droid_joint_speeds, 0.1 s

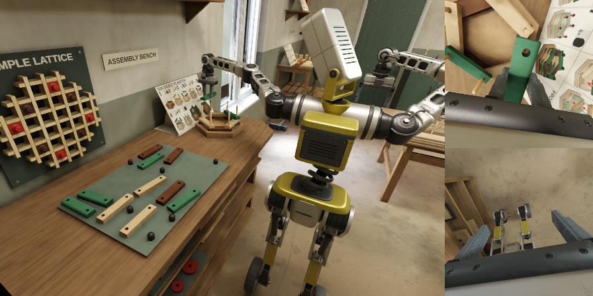R joints 129 39 -99 104 -57 98 -115, 378 -142 295, 0 0 -100, 0 -100 0, 110. L joints 108 39 85 43 76 96 96, 307 709 199, 0 0 -100, 0 100 0, 35. Torso joints 401. Base. Camera -909 -13 632, 78 39 -49, 46 -88 3

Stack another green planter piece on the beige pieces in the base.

[0.00, 0.00, 0.00, 0.00, 0.00, 0.00, 0.00, 0.00, -0.05, -0.05, 0.03, 0.24, 0.01, -0.07, -0.17, 0.76, 0.000, 0.000, 0.000, 0.00]
